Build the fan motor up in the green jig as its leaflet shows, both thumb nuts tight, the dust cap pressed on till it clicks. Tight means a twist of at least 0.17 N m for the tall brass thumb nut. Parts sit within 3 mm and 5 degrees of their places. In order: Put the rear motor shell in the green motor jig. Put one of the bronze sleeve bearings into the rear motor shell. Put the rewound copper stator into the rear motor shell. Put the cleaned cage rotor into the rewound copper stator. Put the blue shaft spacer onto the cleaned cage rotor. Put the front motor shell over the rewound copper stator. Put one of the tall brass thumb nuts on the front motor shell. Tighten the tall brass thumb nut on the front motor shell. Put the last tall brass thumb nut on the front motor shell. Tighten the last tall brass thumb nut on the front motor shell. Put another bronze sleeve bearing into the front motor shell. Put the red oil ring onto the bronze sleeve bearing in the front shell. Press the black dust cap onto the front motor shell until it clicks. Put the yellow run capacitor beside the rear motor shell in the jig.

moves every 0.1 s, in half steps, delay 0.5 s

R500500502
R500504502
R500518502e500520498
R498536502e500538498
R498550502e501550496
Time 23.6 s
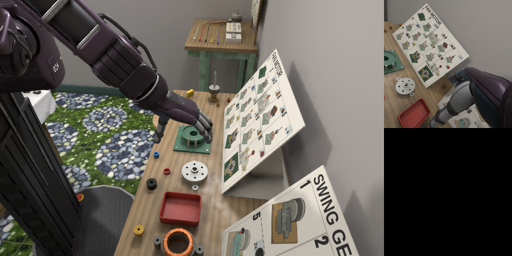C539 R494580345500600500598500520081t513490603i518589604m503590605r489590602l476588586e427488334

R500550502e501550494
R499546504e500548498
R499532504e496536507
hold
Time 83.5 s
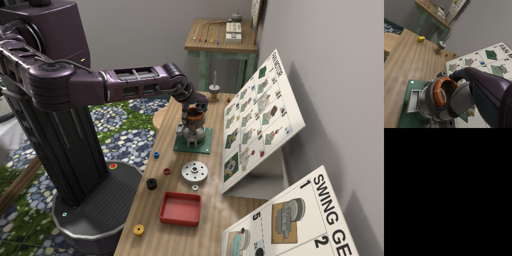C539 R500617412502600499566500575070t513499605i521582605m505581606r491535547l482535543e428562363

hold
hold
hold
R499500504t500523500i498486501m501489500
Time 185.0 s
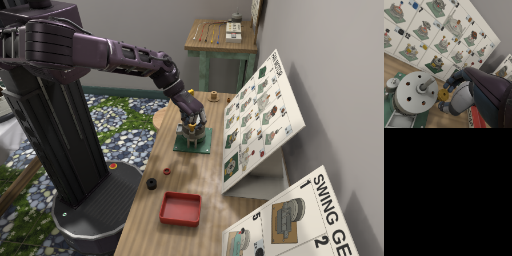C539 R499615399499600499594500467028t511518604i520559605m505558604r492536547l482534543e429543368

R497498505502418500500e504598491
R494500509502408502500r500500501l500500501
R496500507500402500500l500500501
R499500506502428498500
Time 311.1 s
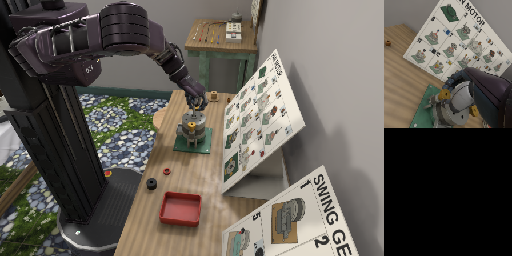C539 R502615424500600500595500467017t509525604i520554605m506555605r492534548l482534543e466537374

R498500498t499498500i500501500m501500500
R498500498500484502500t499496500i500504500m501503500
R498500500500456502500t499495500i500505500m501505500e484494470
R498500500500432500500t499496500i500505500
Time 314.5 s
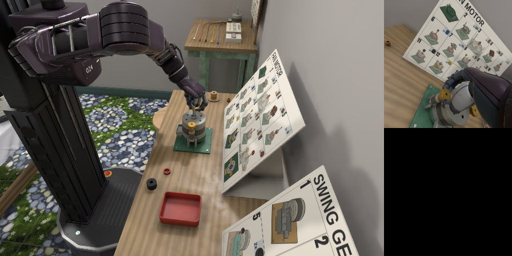C539 R502615424500600500595500468017t508525603i520554605m506555605r492534548l482534544e466537374

R498500500500462502500t494495500i500504500m500504500
R498500500500426500500t495495500i500505500m500504500e471498444
R498500500500404500500i500503500e462510422
R498498500500404500500t500498500m500503500r500500501l500500501e462522424
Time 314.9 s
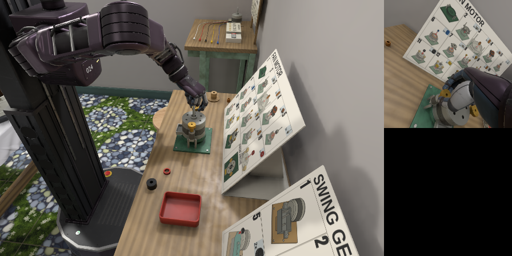C539 R502615424500600500595500467016t517526604i520553605m506555605r491535548l482535543e466537374

R500498502500438498500i500501500r499500503l500498502
R500498502500474498500t501499500r499499503l500499504
Rt499499500
Rr500500502
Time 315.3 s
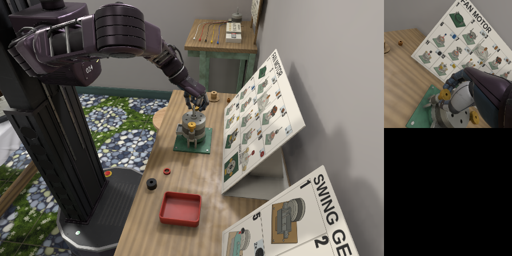C539 R502616424499600500598501482023t512521604i520556605m506557605r492535548l482535543e463537369

Rr500500502l500500501
Rt500505500i500497501m499494500r500500504l501499503
hold
Rt500505500i500496500m500494500
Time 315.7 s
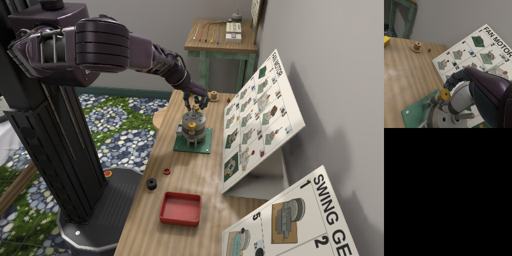C539 R502615424500600500594500534029t513518604i520559605m506561605r492534550l482533546e459539360

Rt499504499m500498499
R500500502500510500500t500516496i499492498m500492497r500500499l500501499
R500500502500524500500t501522492i499489496m499489495r500500497l500500498
R500498502500534500500t501518494i499491497m499491496
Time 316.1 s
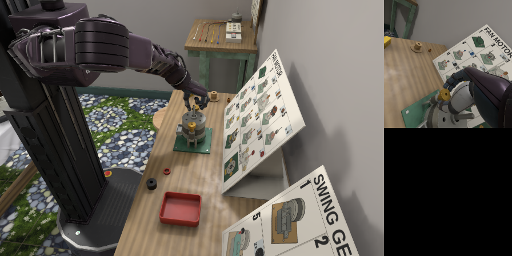C539 R502615424500600500594500535028t513519605i520559605m506560606r492534553l482533548e458539360

R500498500500536500500t502519493i499491497m499490496l501500498
R498498498500538500500t503521492m500489495r500500498l501500498
R498498498500538500500t504522492i498491497m500488495r500500498
R498498500498540500500i498490497r500500498l500500498
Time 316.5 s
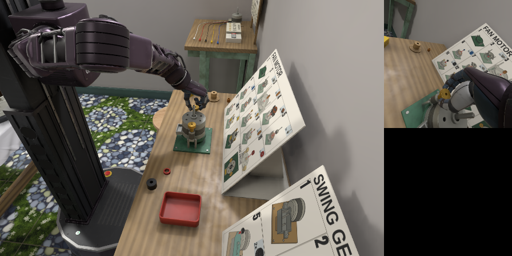C539 R502616424500600500595500530018t513524604i520554605m506554605r492534555l482533550e459540360

R498498500498540500500t505522491r500500498l500500498
R498500500500542500500t506519493i497491497m499490496r500500498e517488536
R498500500500542500500t507515495i497493498m499492497r500501498l500501498e515470551
R498498498498534500500t508513496i497494498m499493497e510466545
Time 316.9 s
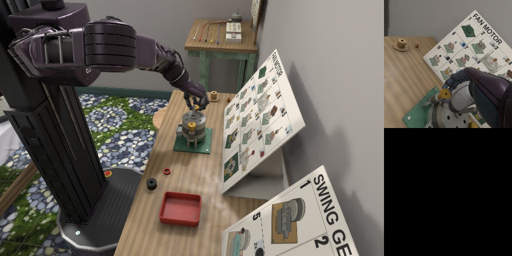C539 R502616424500600500600500509016t512525604i521553605m505555605r492533552l483533547e461541363

R497498497498518500500t509511497m500493498r500501499
Ri498495499r500501499l500501499
R497500495t509511497
Ri499494498
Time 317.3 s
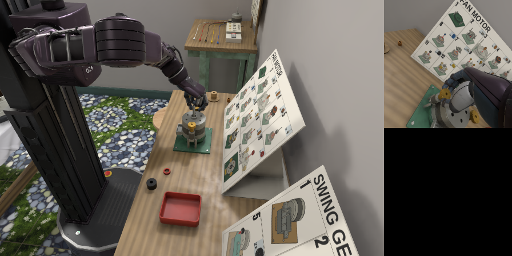C539 R502616424500600500598500482016t510526604i521553605m505555605r492533550l482533545e464541368

Rt508512497m498493497r499501499l500501499
hold
Rt506509498i499495499m499495498
Rt502503500i500499500m500498500r501500500
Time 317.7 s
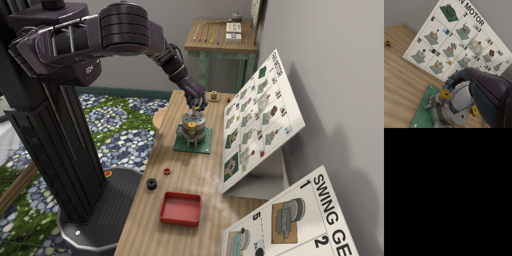C539 R502615424500600500594500467018t511525604i520554605m506555605r492535548l482534543e466537374

R498500500500496502500t500499500i500501500m500501500r501499501l500499501
R498500500500472502500t500497500i500503500m500503500
R498500502500442500500t500495500i500505500m500505500e478494458
R498500502500426500500
R498498502500428500500m500503500r500500502l500500501e472514443
R498498502500452500500t501499500m499501500l501499503
R500498502500480498500r500499505
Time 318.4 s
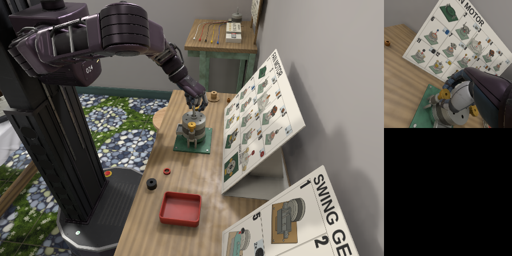C539 R502615424500600500595500468020t511523605i520555605m507556606r492535547l482535543e466537374

Rr499499503l501498503
Rl500499502
R498500502m499500500r500500502l500499502
Rt501505500i500495500m499494500r500500503l500500503
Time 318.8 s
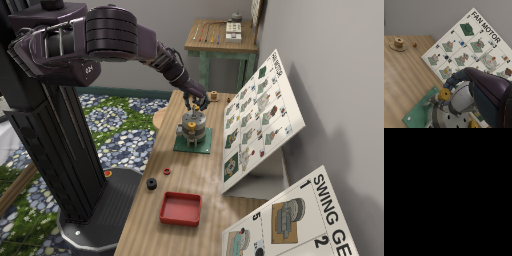C539 R502616423499600500599501511029t511519605i520560605m507560606r492535548l481534544e461537365

hold
Rt500505500i500495500m500494500
R499500504500502500500t500505499m500497499
R500500502500510500500t502519494i499491497m500491496r500501498l500501498
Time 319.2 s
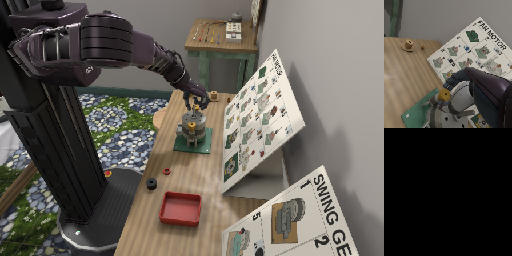C539 R502615424500600500598500520029t512519605i520560605m506561606r492534552l482532547e460539362

R498498502500524500500t504531486i498485494m499485492r500500497l501500498
R498498502500534500500t504531485i498485494l501500498
R498498500500536500500t503529487m499485493r500500498l501500498
R498498498498538500500t504527489i497487496r500500498
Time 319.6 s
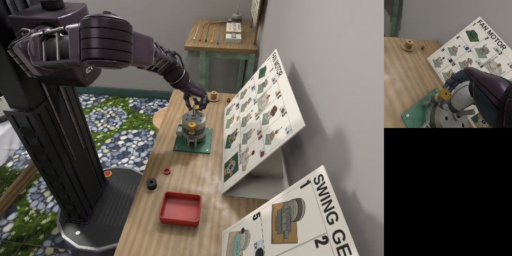C539 R502615423500600500598500520021t513522605i520556605m505556606r492534555l482532550e460539362

R500498498498538500500t505524490i497488496m501488495r500500498l500500498
R498498498498538500500t506520493i497491497m501490496r500500498l500500498e515494534
R498498498500538500500t507515495i498494498m501492497r500500498e512480538
R498498498500532500500t507510497i498496499m500494498r500500498l500501498e510478539
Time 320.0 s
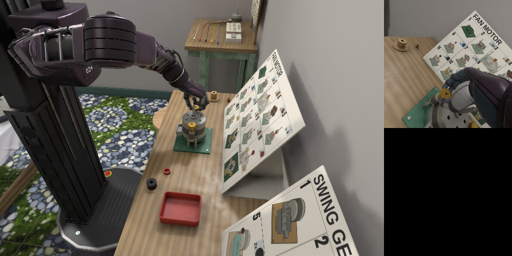C539 R502616424500600500600500509016t513525604i520554605m505554605r492534553l482533548e462539364

Rt508507498i498497499m500495498r500501498
R497500495t508505499i498498500m499495499
Rt507507498i498497499l500501499
R497500495498502502500t506512497i499494498m499493497r500501499
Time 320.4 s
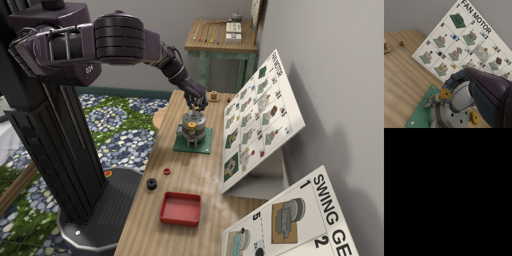C539 R502616424500600500598500481015t509526604i521553605m505555605r492534551l482533546e464540369

Rt506518494i499491497m499490496
Rt506521493i499489497m499488495
Rt506523491i498489496m498487494r499501499
hold
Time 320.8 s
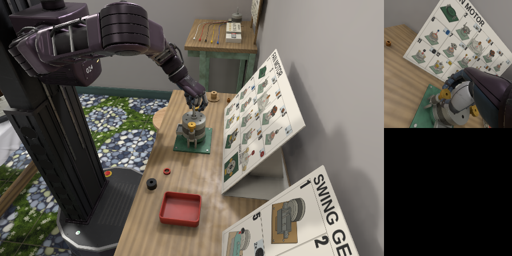C539 R502615424500600500595500468018t511524604i520554605m506556605r492534548l482534544e466537374

Rt506521492m498488495
Rt504514496i499493498m499492497
R497500497500502500500t501503500i500498500m500498500
R497500497500490500500t500498500i500501500m500502500
R498500500500454500500t500497500i500503500m500504500
